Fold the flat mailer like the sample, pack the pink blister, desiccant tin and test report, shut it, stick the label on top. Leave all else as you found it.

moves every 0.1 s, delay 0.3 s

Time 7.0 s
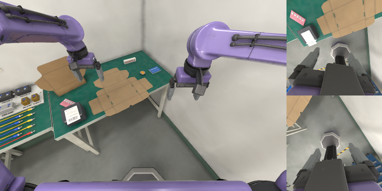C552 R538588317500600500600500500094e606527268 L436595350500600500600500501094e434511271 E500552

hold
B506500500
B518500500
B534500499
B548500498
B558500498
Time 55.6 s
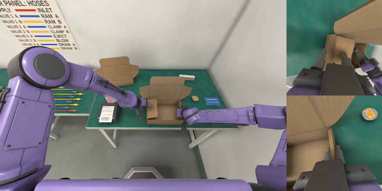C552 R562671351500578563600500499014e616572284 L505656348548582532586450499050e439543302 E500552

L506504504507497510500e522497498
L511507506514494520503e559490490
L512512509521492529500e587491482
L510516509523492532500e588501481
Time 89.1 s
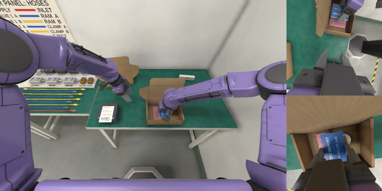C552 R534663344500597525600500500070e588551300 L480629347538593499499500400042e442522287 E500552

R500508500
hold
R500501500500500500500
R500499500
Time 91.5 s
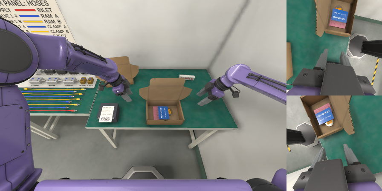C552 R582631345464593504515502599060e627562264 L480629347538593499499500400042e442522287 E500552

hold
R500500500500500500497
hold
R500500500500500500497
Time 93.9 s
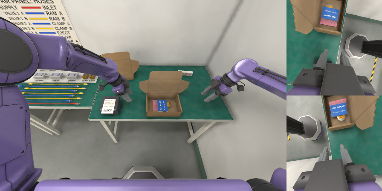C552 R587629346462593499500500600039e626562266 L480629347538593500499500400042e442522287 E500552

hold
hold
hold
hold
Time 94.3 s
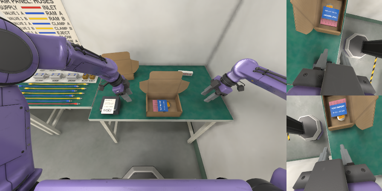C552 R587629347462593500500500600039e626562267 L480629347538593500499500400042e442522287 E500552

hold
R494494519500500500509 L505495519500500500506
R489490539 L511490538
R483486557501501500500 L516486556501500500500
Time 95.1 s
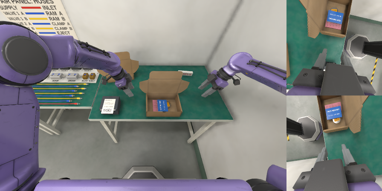C552 R584626357462593499500501600048e621559274 L483626358537593500499500400048e444526291 E500552

R467516528 L531515527501499500500
R466526512e486512515 L533527511
R471527504501500500496 L531527503501499500496
R479520500 L523521500
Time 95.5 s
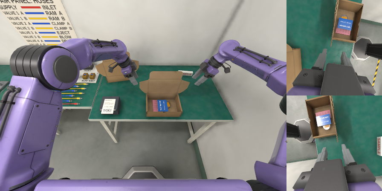C552 R578623375462593500501500600048e606558291 L489623375537593500499500400048e448539299 E500552

R486513500 L515513499
R492507500 L507507500
hold
hold
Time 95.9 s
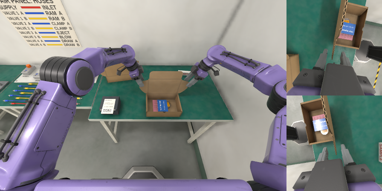C552 R569631377462593501501499600044e602562295 L498631377537593500500501400044e453549302 E500552

R500500500500500500460 L500500499500500500460
R500500500500500500460 L500500500500500500460
R500500500500500500466 L500500500500500500463
hold
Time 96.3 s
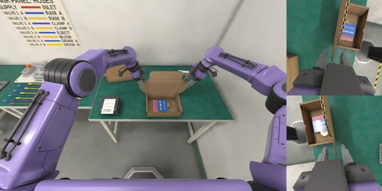C552 R568632377462593501501499600044e602562295 L499632377537593501500501400044e454549302 E500552

hold
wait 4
Le490501502
Le481503505
Le473506507
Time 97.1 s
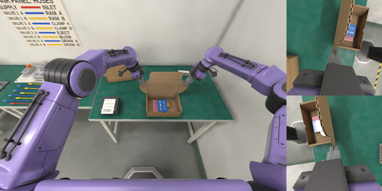C552 R568632377462593501501499600002e602562295 L499632377537593501500501400002e454549302 E500552

Le470510508
Le470513508
Le471515507
L500500500e472517507
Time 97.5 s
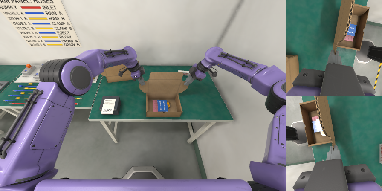C552 R568632377462593501501499600002e602562295 L499632377536593501500501400002e450550304 E500552

Le473520507
Le474522506
Le475525505
Le478527505
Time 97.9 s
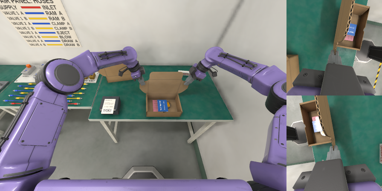C552 R568632377462593501501499600002e602562295 L499632377536593501500501400002e442554306 E500552

Le479530504
Le483531504
Le484533502
Le486535501
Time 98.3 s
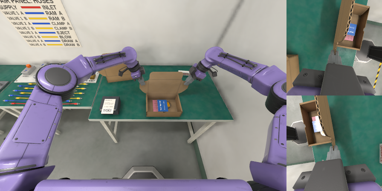C552 R568632377462593501501499600002e602562295 L499632377536593501500501400002e434562308 E500552

Re500500500 Le489536500
Le494536500
Le496535498
Le500538497
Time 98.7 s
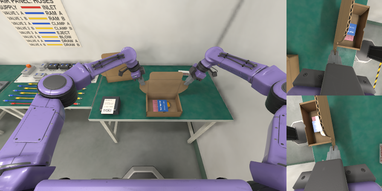C552 R568632377463593501501499600002e602562295 L499632377536593501500501400002e430572308 E500552

Le503537496
R499500500e498496501 Le504531496
Re494490502
Re490484503
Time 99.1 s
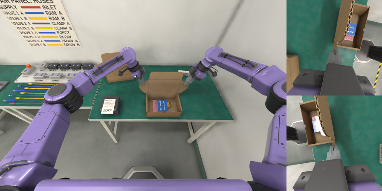C552 R568632377463593501501499600002e602562295 L499632377536593501500501400002e430579308 E500552

Re486480504
Re484479504
Re482479504
R499500499500502499500e482479504 L501500500500499498500
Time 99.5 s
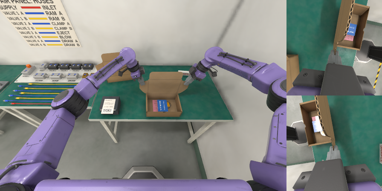C552 R568632377462593501501499600002e600560296 L499632377536593501500501400002e431587308 E500552

R499500497500511499500e489476498 L501500497500490498500
R498500494499523499500 L502500494500478498500
R496500490499540499500 L504500489500460499500
R494501485499553500500 L506500485500446499500
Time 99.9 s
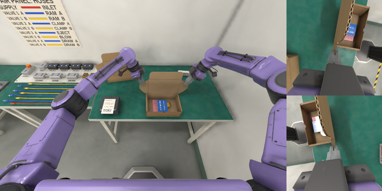C552 R568632377462592502501499600002e596554297 L499632377536593501501501400002e431587307 E500552

R489501483499564500500 L510500483500436499500e475487497
R486501482499569500500 L513500482500431499500e490484500
R483501483500571501500 L516501483501429498500e507482504
R482502484502570502500 L519502484504430497500e521479507
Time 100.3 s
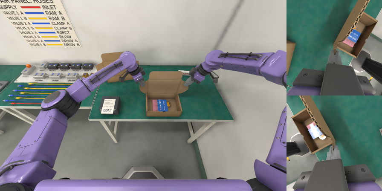C552 R567632373467592519548499588002e595540291 L499632374532593518547501412002e421586306 E500552

R482503485506566503500 L520503485507434496500e528480507
R484505485509560504500 L520504485511440495500e534482507
R487508482516547505500e435489493 L516507483517453494500e526489504
R491512478523534506500e455494493 L512511479525467494500e516496502
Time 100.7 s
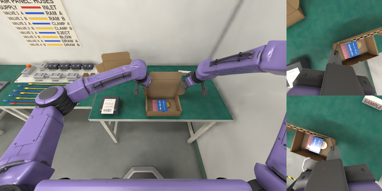C552 R563632370485592537591499540002e581527288 L503632370515592536591501459002e422582307 E500552

R496517473530520504500e480497497 L508516475532482496500e505504500
R500522468536510502500e505513513 L505521472538493498500e501511499
R500525469537501501500e504529528 L501524472538500500500e500523498
R500526473536497499500e493545539 L499526475538503501500e504529497
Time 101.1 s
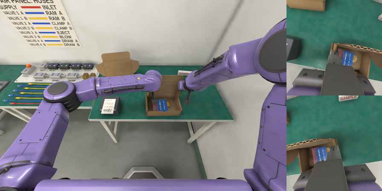C552 R559634365503583556600501493002e557521285 L508634364496584554600499509002e430577308 E500552

R500524477531496498500 L499524479533505502500e507528497
R500521482524496497500 L498520484527505503500e508524497
R499514488515497498500 L498513489518504502500
R499508493508498498500 L499507493
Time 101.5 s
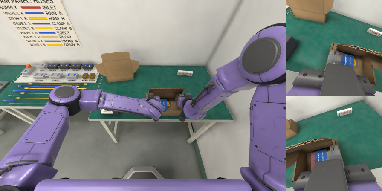C552 R559642356504551586600505492002e555531295 L508642356496553585600495507002e431585308 E500552

hold
hold
R499501499
hold
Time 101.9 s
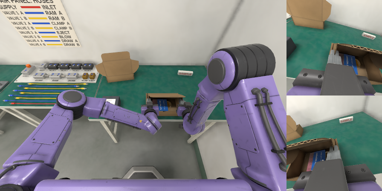C552 R559645353503538592600504496002e550540300 L508645353498540592600496504002e432588307 E500552

R499500499499500500516
R499498495
R501495491
R505491482
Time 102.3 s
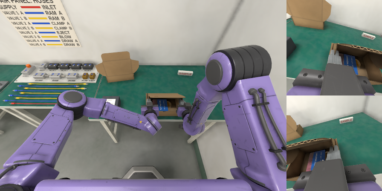C552 R559645353503538592600503496004e549541300 L508645353498539592600496503002e432588307 E500552

R510488474499500501500
R520486474492500512500
R529485480482500527500
R533488493473499541500
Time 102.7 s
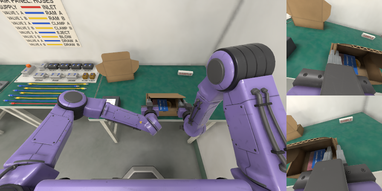C552 R560644350503539592600503496018e549539299 L508645353498539592600496503002e432589307 E500552

R532493505468499549500e625464447
R528497512468499548538e627488442
R521501514471499541500
R517503515475500533500e593527456
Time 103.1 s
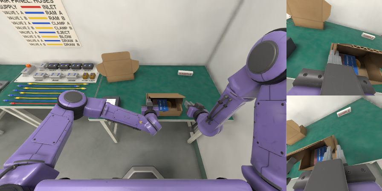C552 R567639345490553584596529494018e563529293 L508645353499539592600496503002e433588307 E500552

R514503516479501528500e554526480
R511503518480501527500e510518509
R505504520475501535500
R497507520468499544500
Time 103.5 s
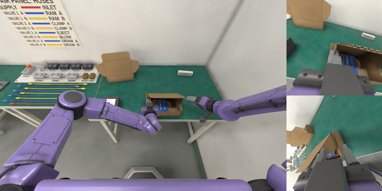C552 R572640349461564566574564481056e598528278 L508645353498539592600496503002e432588307 E500552

R490508517463498551500
R486508512462498552500
R482506507465499549500
R478503504470500543500
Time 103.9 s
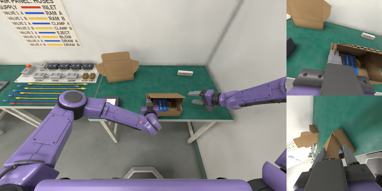C552 R574640356439560551547580463056e600534283 L508645353499539592600496503002e433589307 E500552

R473501502479500530500
R468499501
R466498501
R465498501499500503496
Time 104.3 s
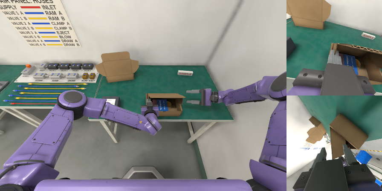C552 R568643359413537532508575434056e597552295 L508645353498539592600496503002e432588307 E500552

R469498501
R473498501500500501486
R479498502
R485497502500500500462
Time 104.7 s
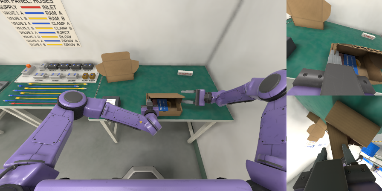C552 R559642359409530529501570429052e595556298 L508645353498539592600496504002e432589307 E500552

R490497503
R494498502
R495498503
Re502500499
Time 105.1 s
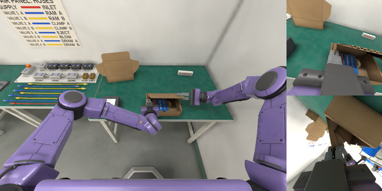C552 R553642360409530529501570429008e592555299 L507645353498539592600496504002e432589307 E500552

hold
hold
hold
hold
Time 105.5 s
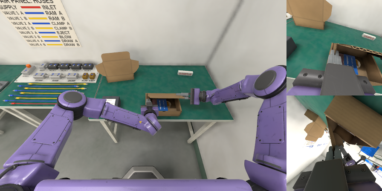C552 R552641360409531528502570429008e591554300 L507645353498539592600496504002e432589307 E500552

L500497495500501501516
L497494489
L492490480
L486488474499501500482
L474494482491503499500
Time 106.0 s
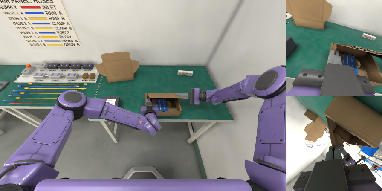C552 R552641360409531528502570429008e591554299 L507645353498539592600496504009e432589307 E500552

L465501497482505498500
L463503517471505494500e443464491
L471498529462505490500
L485484528455506486500
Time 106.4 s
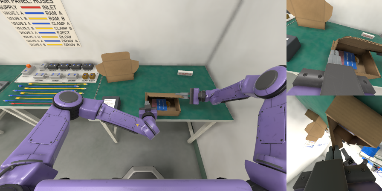C552 R551641360409531529501570429007e591554299 L504642347499541591600496503000e427588307 E500552

Re501502500 L499469519452508484500e468462488
L511453504453509486500e485466493
L521443491458509489500e503468499
L532439482468507497500e522466505
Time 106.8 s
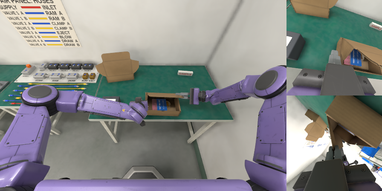C552 R551641360409531529502570429007e591554299 L494643353507569572599490500000e412577304 E500552

L543442477479505504500e543464510
L557456476492502509500e562464512
L568472476502500512500e577468510
L577489475508499513500e589474505
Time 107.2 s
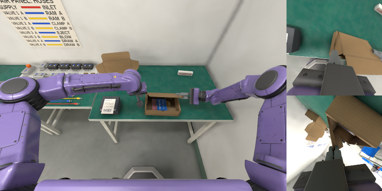C552 R551641360409531529501570429007e591554299 L498629353521592534598478500000e410566303 E500552

L583500477510499511500e595484499
L592506497509499498500e586507498
L596510516507499485500e571528498
L575515517504499481500e544531499
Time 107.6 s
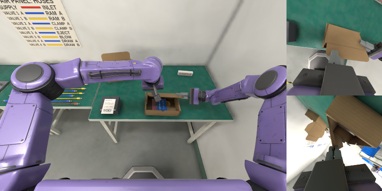C552 R551641360409531529501570429007e591554299 L516617346512595529599488500000e430556306 E500552

L545521505502500485500e520523500
R498500500501500501500 L519529492500501492500e506519502
R499501499503500501500 L506537483498501496500
R499503497506500501500 L503551475496501498500
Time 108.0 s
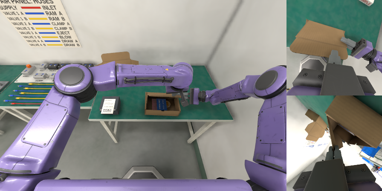C552 R551641361409531529501570429007e590554300 L543620347516592536599483500000e453560306 E500552

R499504496509501501500 L503562470496501499500e502524502
R499504495510501501500 L502562479e503527501
R500504496510502501500 L502554492499501500500e507527500
R500503497508501501500 L500540509501500500500e506524500
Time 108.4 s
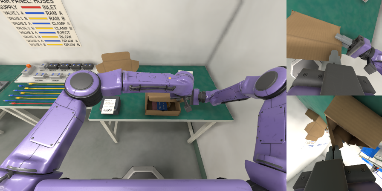C552 R552642360409530529502572431007e592555299 L549629343522591535597476500000e456565306 E500552

R499501498506500502500e505503498 L499531516502500500500e506520499
R499501499504500502500 L498520516
hold
hold
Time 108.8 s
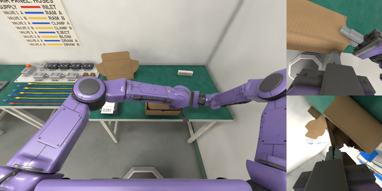C552 R551644358410527533502580440008e595556298 L549644339523591534597476499000e457571306 E500552

hold
L498501503
hold
L498501504
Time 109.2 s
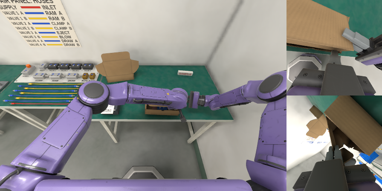C552 R551644358410525535501582442007e595557298 L549649342523591535597476499000e458575306 E500552

L496503508501501500500
R499501497501500501500 L494505512502503500500
R499504495505500501500 L494508511501503500500
R499508494509499500500e512512496 L495511506498503500500
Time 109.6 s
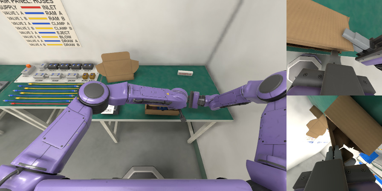C552 R551644358410525535501582442007e595557298 L549649343523591535597476499000e458575306 E500552

R499512492513499500500e515517495 L497512500495503500500
R500513492515499500500 L498513496492502500500
R500513492515500500500 L498513493491503500500
R500513493514500500500 L498513492489503501500
